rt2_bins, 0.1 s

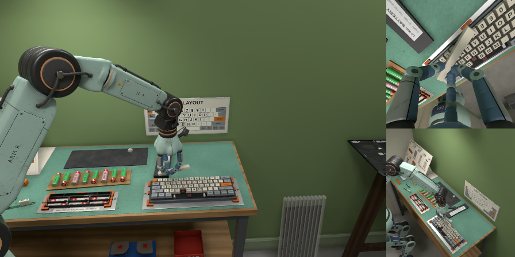R 398 -318 87, 0 1 -100, -87 -49 0, 10, tips 0 -21 147, 7 5 147, -7 5 147. Base. Camera -372 -505 716, 86 11 -50, 14 -99 1

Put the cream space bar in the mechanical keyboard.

0 116 115 123 127 127 111 254 128 128 128 128 128 128 128 128 128 128 128 128
